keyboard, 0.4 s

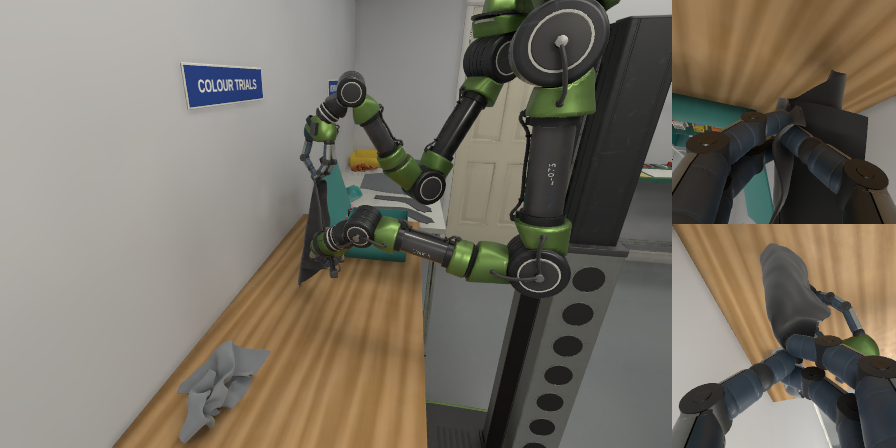R -57 237 923, -14 98 -12, 90 7 -42, 0, tips 0 -1 142, 12 10 144, -12 1 145. L -28 463 856, -8 72 68, -99 -1 -10, 0, tips 0 6 146, 12 -3 147, -12 -5 148. Base. Camera 1494, 0 38 92, 100 0 0

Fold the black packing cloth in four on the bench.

R> d5 f6 w16 k5 e12 j3 L> a8 r13 s18 k6 e1
